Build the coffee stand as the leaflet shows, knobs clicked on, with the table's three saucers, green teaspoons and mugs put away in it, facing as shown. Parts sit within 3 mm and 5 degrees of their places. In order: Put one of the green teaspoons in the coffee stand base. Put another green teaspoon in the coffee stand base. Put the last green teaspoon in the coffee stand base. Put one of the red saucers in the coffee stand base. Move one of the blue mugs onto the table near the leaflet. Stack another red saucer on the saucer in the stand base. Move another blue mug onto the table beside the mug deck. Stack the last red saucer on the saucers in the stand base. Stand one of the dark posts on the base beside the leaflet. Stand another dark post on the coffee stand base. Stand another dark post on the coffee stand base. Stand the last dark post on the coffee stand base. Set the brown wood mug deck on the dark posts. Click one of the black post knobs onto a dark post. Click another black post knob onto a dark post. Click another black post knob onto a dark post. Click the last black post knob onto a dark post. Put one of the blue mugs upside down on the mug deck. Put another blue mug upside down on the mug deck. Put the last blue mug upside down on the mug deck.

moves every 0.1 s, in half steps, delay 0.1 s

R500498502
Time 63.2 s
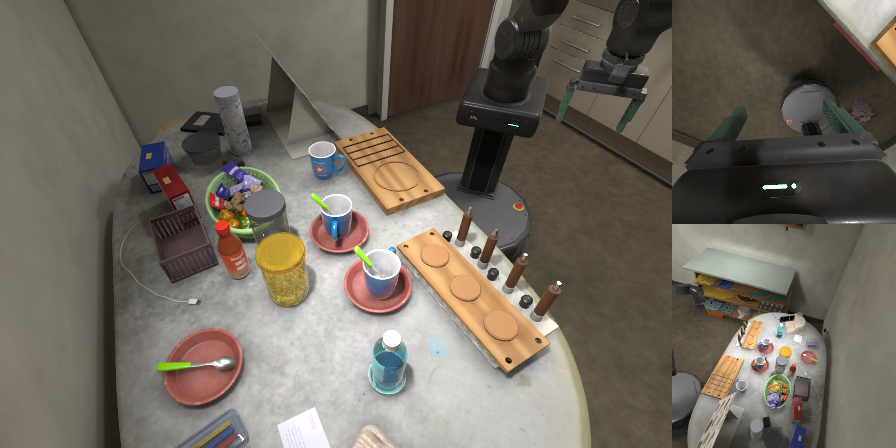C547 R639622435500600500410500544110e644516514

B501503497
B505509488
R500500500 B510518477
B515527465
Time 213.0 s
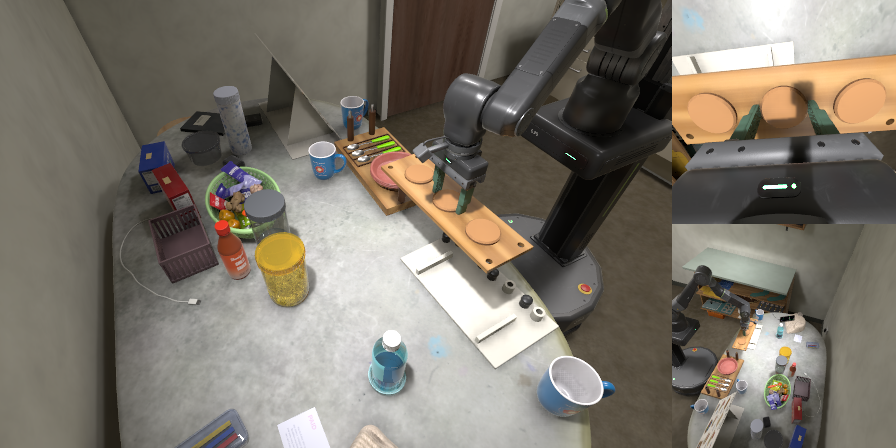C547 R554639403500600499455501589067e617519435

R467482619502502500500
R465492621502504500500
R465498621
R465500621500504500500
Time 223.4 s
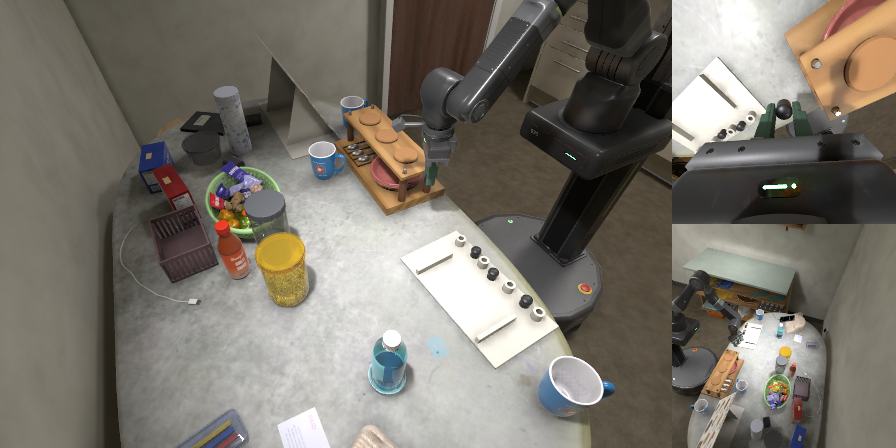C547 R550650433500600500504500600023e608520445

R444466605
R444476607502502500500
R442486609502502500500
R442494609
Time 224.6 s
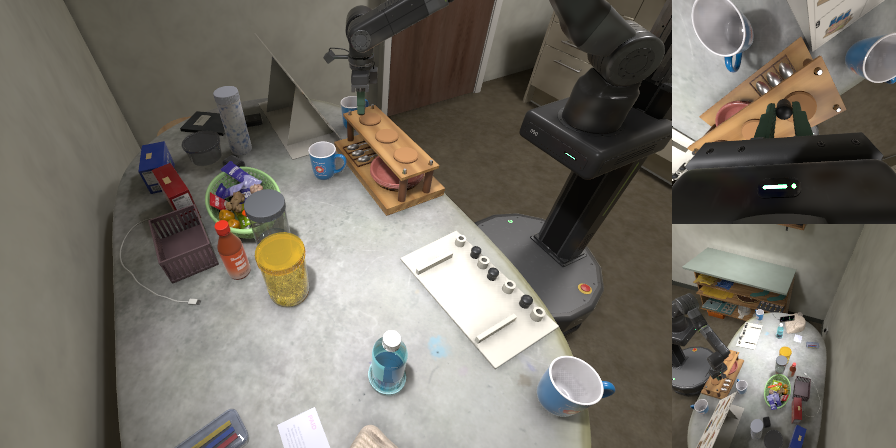C547 R511645506500600499510501600023e586536484

R467520567502502500500
R483524535
R495514510
R500502502
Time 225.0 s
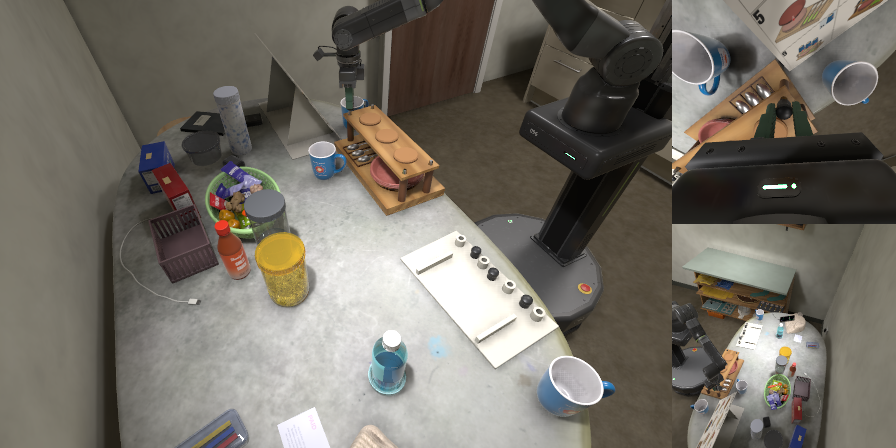C547 R505649516500600500511500599023e581544490

hold
hold
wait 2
R504498496
hold
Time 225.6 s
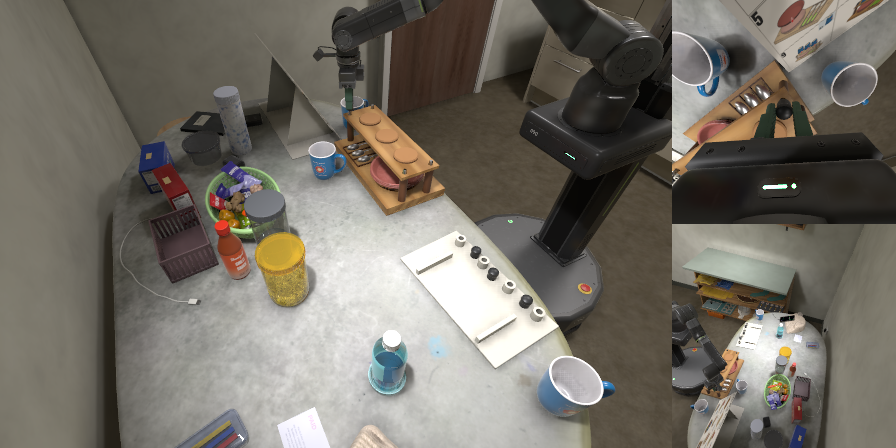C547 R505649516500600500511500599023e581544490

R504498498
hold
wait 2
R502502498
R502506498500500502500
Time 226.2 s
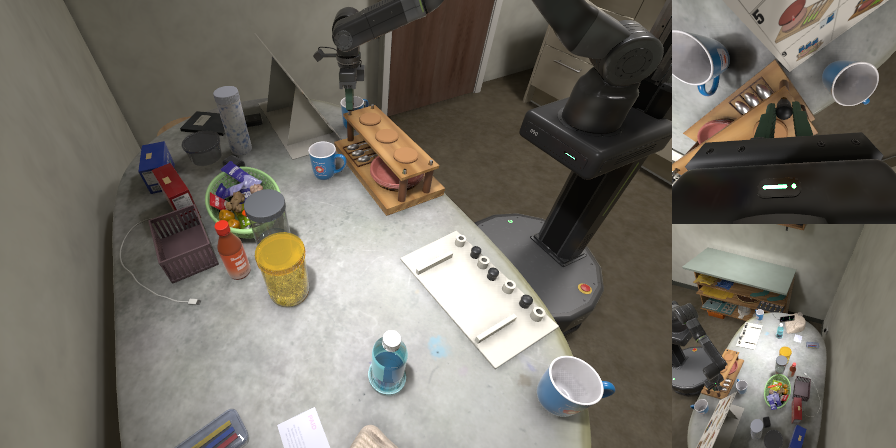C547 R506650515500600500511500599023e581544489

R502510500
R502508500
R502508500
R502508498
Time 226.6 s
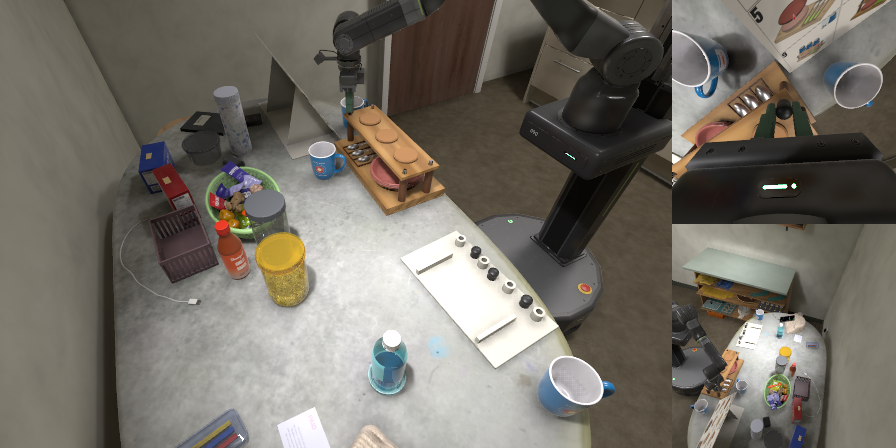C547 R505652515500600500511500599023e580545490

R502510498
R502510500
R504510500
R504514500
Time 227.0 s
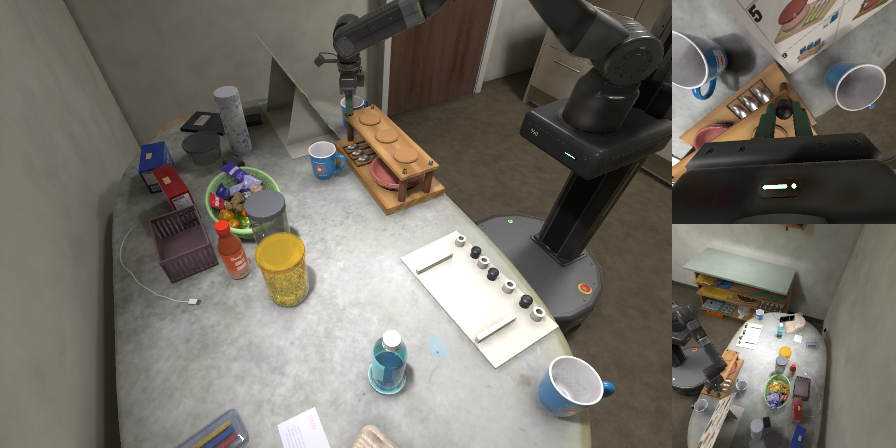C547 R505654515499600500511500599023e580545490

R504520498
R504524498
R502498500
hold
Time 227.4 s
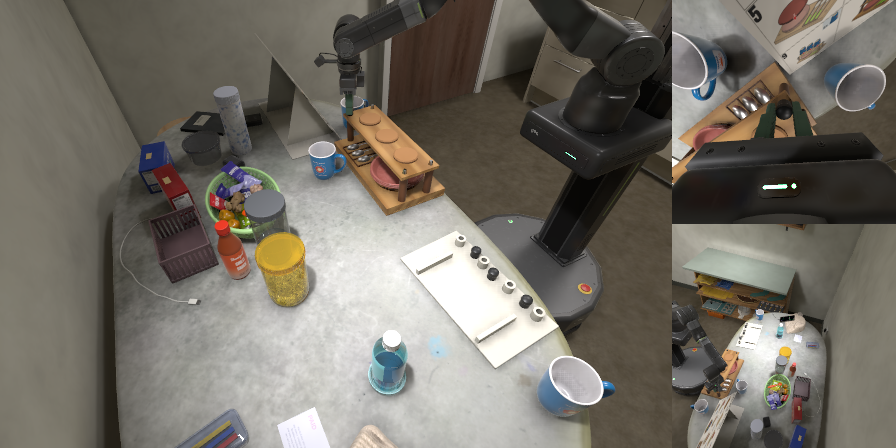C547 R505654515499600500511500599023e580546490

hold
R504498498
hold
hold
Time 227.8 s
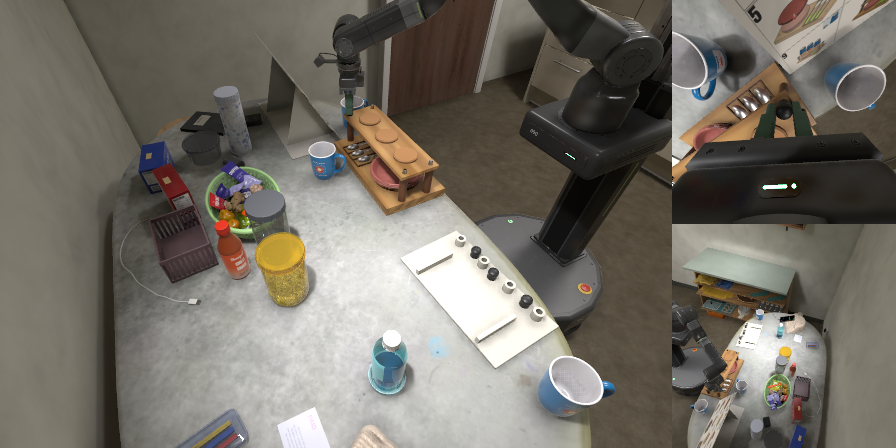C547 R505654515499600500511500599023e580545490

R504498498500500500513
hold
hold
hold
hold
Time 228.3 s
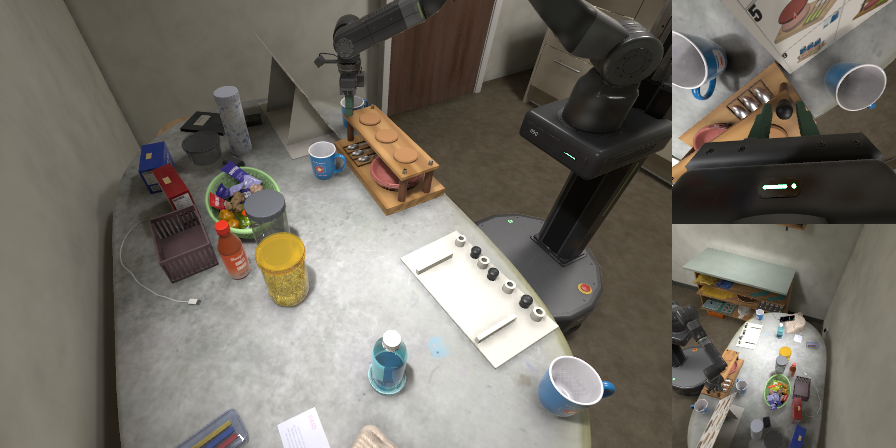C547 R505654515499600500511500599036e580545489

hold
R504488500
R504468500
R513456485500494500500
R532462449500480500500
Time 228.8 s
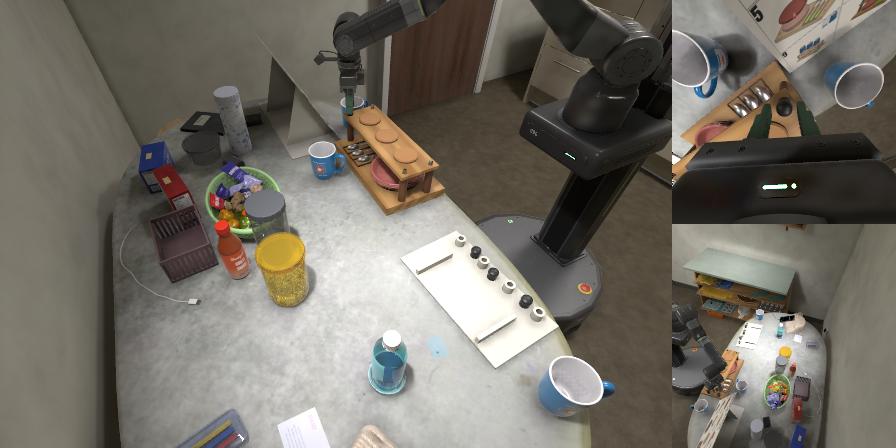C547 R506649515499600500510500599036e582542489

R552476416500468500500
R560486401500462500500
R564494397500460500500
R566498394500460500500
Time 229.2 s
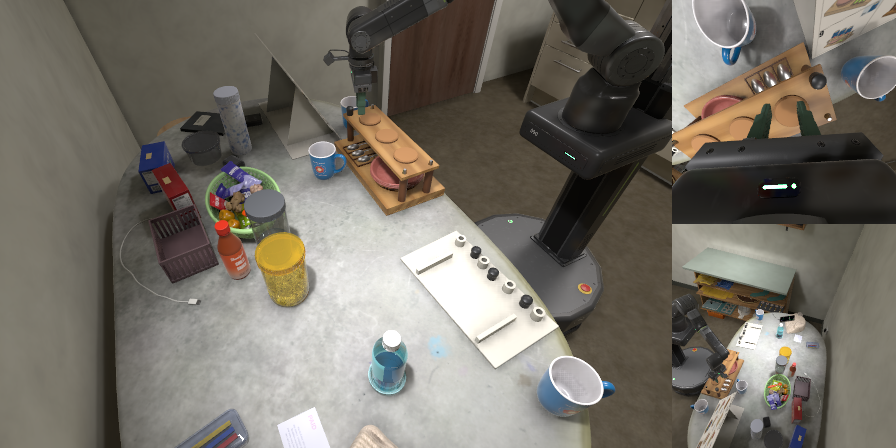C547 R517645497499600500485500599036e591530478

R568498394500458498497
R568498394500458498497
R566498394500460500500
R566498394500460500500
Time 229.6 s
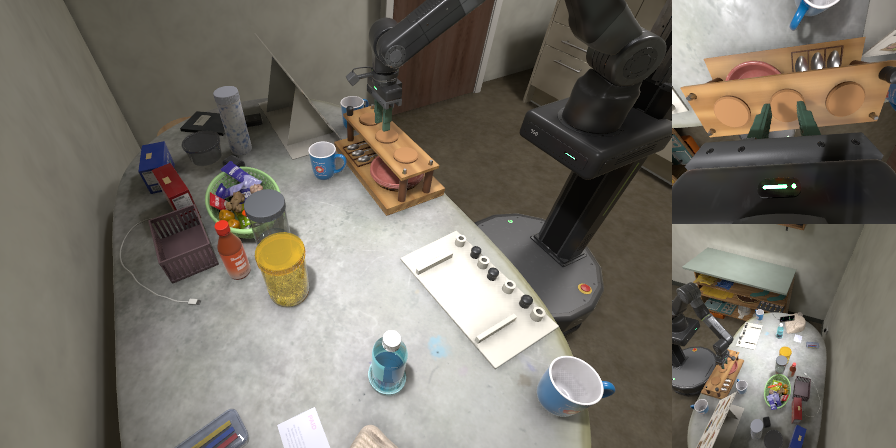C547 R531645473500600501455499589036e600522465

R566498394498460500500
R566498396498460500500
R566500396500458498500
R566502396500458498500
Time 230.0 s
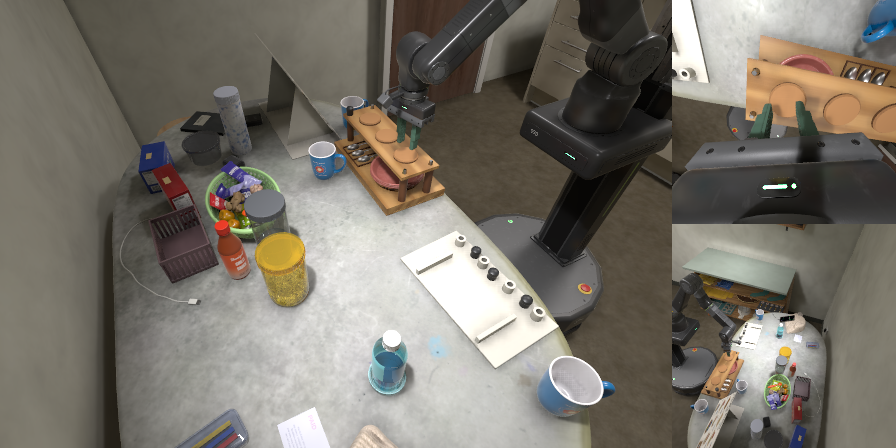C547 R545645450499600500430499571033e609517453

R564508397500460500500
R564514397498460500500
R564522399498460498500
R562530401500462498500
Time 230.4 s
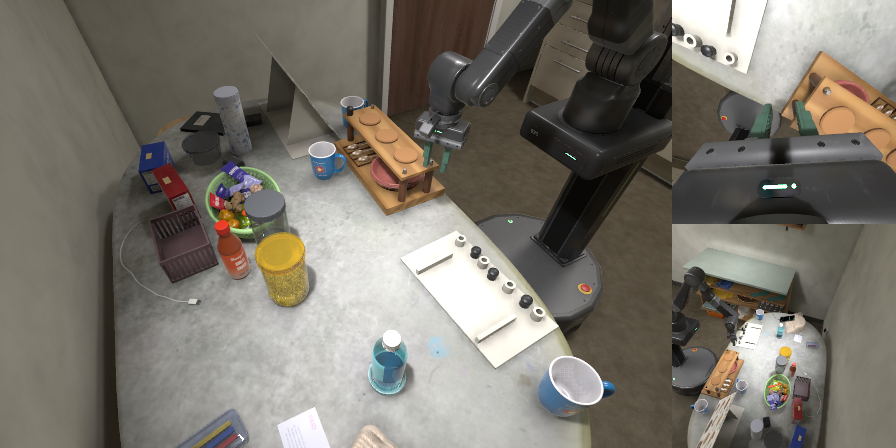C547 R560648426499600500411499545033e616517440

R563540403500462500500
R559550405498462500500
R555558413498466500500
R548564424498470498500
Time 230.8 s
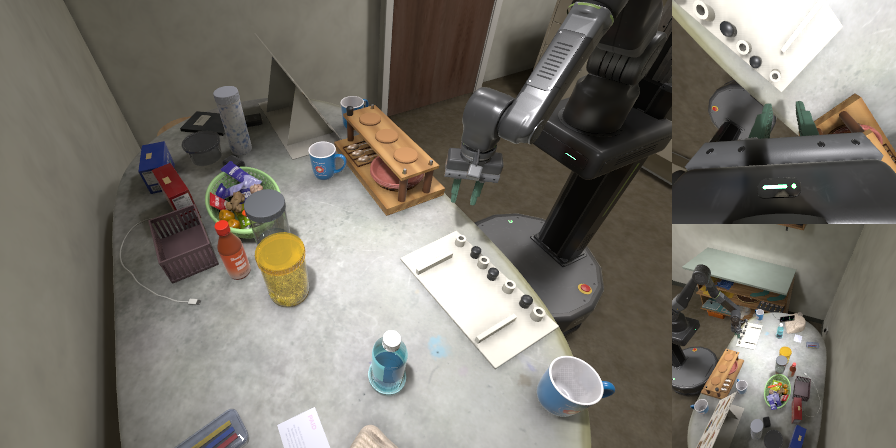C547 R573658404500600501402499518033e620523425

R539562439498476498500
R523552464498486500500
R511536487498494500500
R502516498
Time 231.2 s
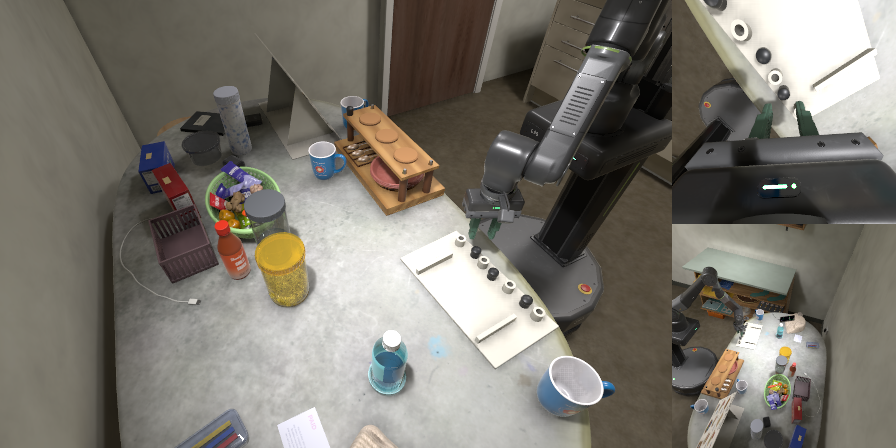C547 R580671393500600500400500502033e619532415

R500502502500500500500
hold
hold
hold
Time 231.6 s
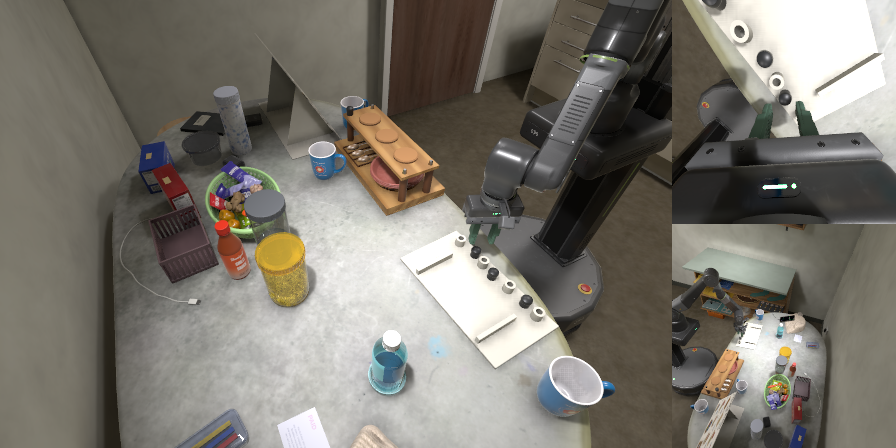C547 R580672393500600500400500502033e619532414

hold
R498498504
hold
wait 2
R500514504
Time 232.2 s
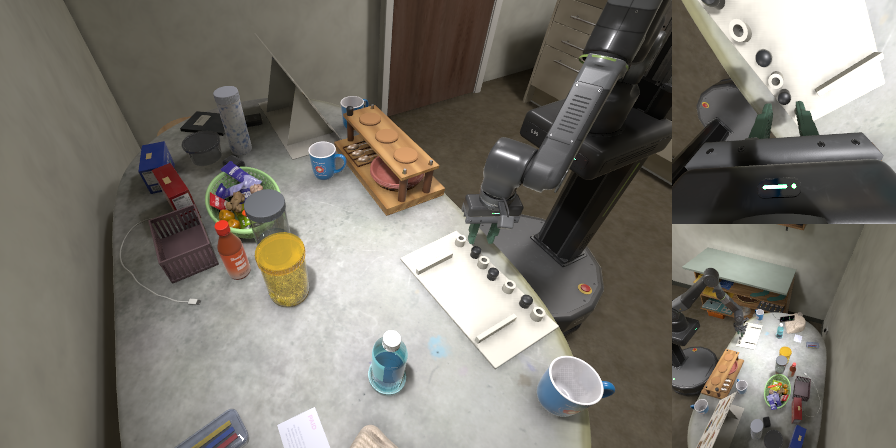C547 R579672393500600500400500502033e619532415

R500532504
R500540502
R500538502
R500530502
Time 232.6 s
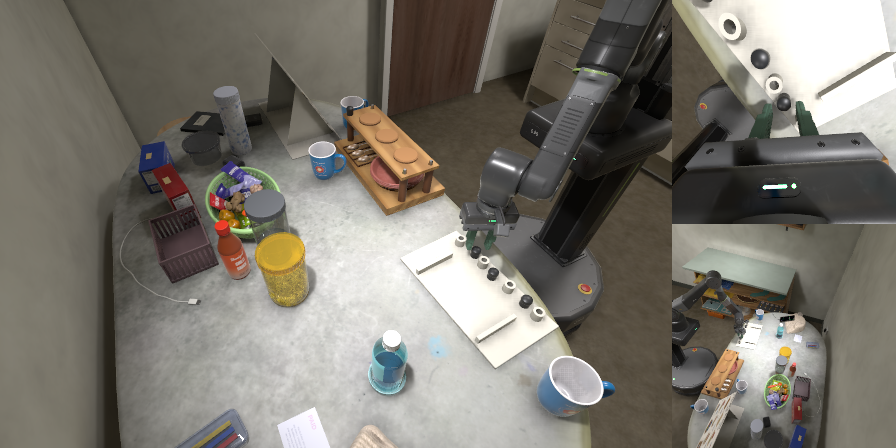C547 R579680393500600500400500502033e616538411

R502522502
hold
R500502502
hold
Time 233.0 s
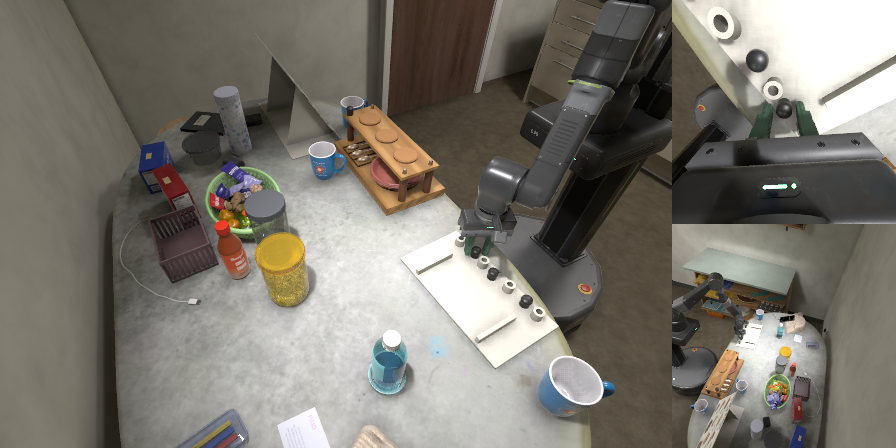C547 R579683393500600500400500502033e615540410

R500498502500498500467
hold
hold
hold
hold
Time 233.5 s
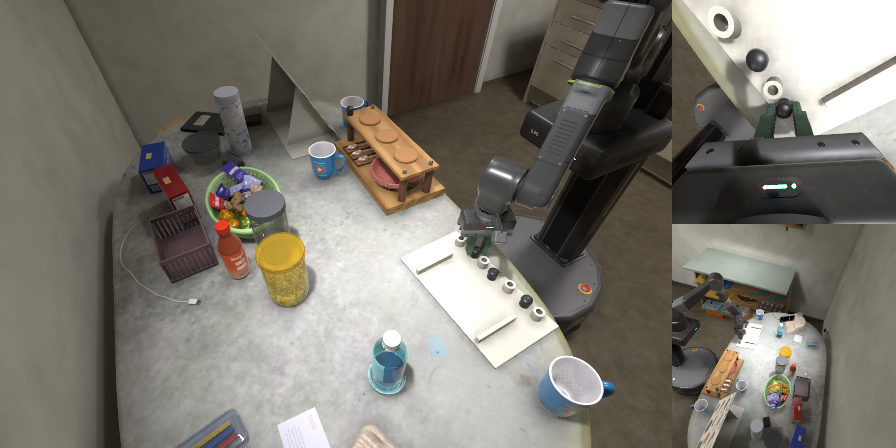C547 R579683393500600500400500501023e614540410

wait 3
R502480502
R500460504498502500500
R492440521498506500500
R483428543500510500500
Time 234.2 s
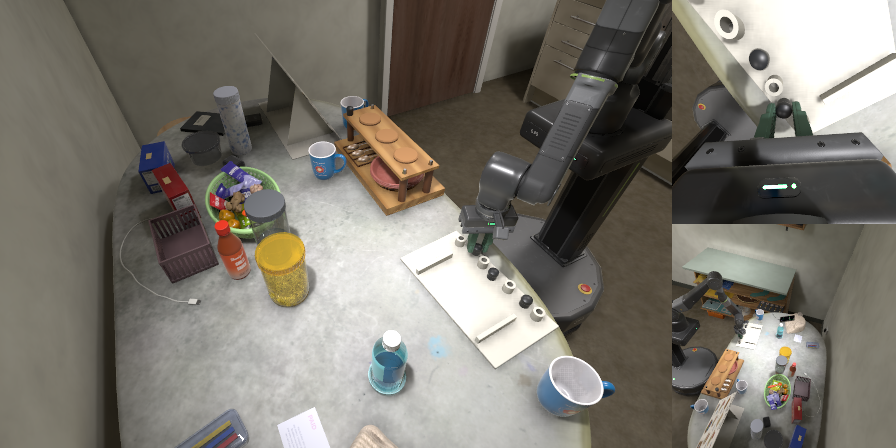C547 R579677394500600500400500503023e616534414

R473420566500516500500
R466418583502520500500
R463420593502522500500
R462426597500524500500
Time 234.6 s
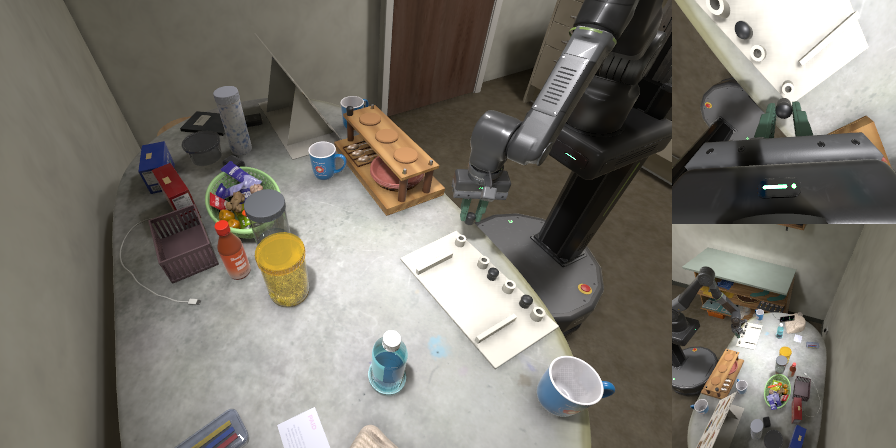C547 R573660409500600500401500515023e618521431

R458438602500526500500
R454450608502526500500
R453464614502528500500
R451474616502528500500
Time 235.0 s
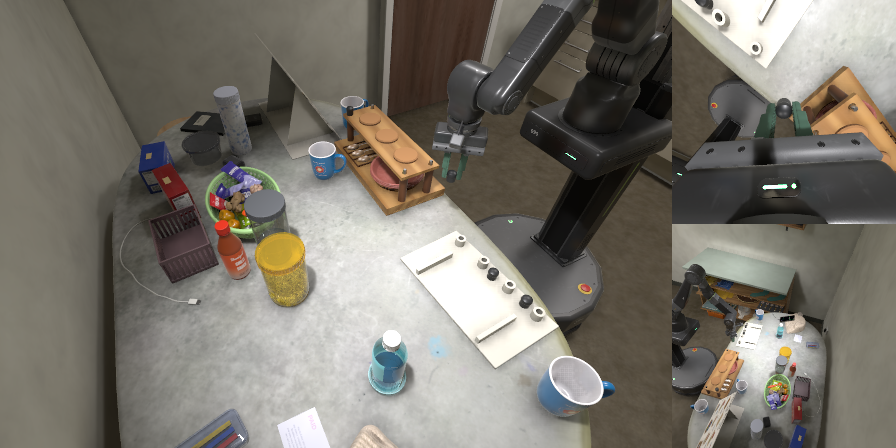C547 R563647432500600499406500535023e616514448

R451484616502528500500
R451492616502530500500
R451498618500530500500
R451500618500530502500
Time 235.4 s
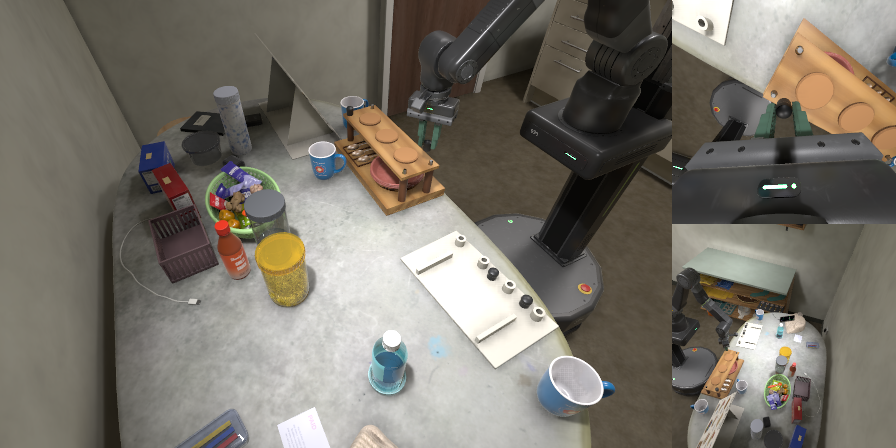C547 R552644458501600500416501555023e610515461

R451500618502530502500
R451498616502528500500
R451500616502528500500
R451500616502530500500
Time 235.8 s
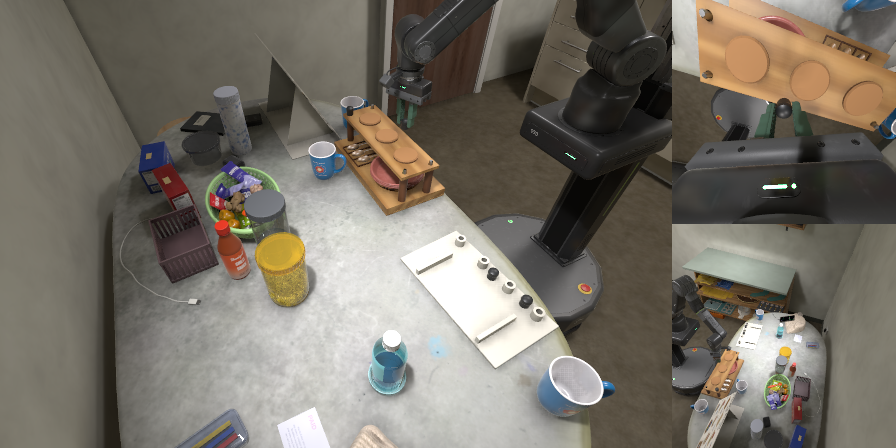C547 R541644484501600499431501572023e602519475

R451500616502530502500
R453500616500528502500
R457504610500528500500
R460510599502526500500
